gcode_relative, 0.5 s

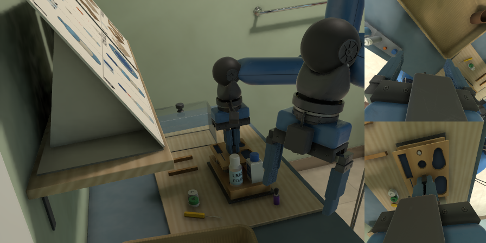R 428 -320 897, 0 0 -100, -94 35 0, 9. L 612 85 1054, 20 -5 -98, 20 -98 9, 94. Base. Camera 990 422 1412, -44 -80 -41, -84 53 -12

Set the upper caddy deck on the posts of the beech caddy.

T1 G91 G1 X-1.7 Y0.2 Z-3.4 A0.0 B0.2 C0.2 S24.0
